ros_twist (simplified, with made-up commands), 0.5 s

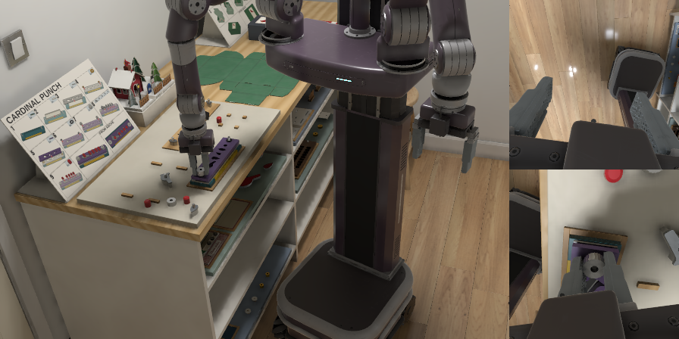R 376 -273 72, 0 0 -100, 57 -82 0, 24. L 364 424 340, 0 0 -100, 0 -100 0, 94. Base. Camera 1393 782 1048, -63 -53 -56, -60 80 -7

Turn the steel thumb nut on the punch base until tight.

right_twist: {linear: {x: 0.000, y: 0.000, z: 0.000}, angular: {x: -0.01, y: 0.00, z: -2.05}}
right_gripper: {position: 0.000}
left_twist: {linear: {x: 0.000, y: 0.000, z: 0.000}, angular: {x: 0.00, y: 0.00, z: 0.00}}
left_gripper: {position: 0.094}
cmd_vel: {linear: {x: 0.000, y: 0.000}, angular: {z: 0.000}}
